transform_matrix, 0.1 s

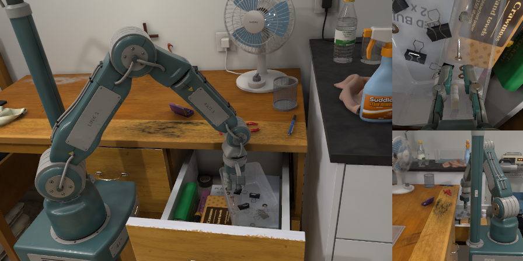R 426 215 808, -8 1 -100, -94 -33 8, 14. Camera 559 -594 1514, -23 82 -51, 97 21 -11
matrix: 0.332 -0.940 -0.084 0.426 -0.942 -0.334 0.012 0.215 -0.039 0.075 -0.996 0.808; gripper: 0.014

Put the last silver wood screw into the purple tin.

matrix: 0.332 -0.940 -0.081 0.424 -0.942 -0.335 0.013 0.216 -0.039 0.072 -0.997 0.778
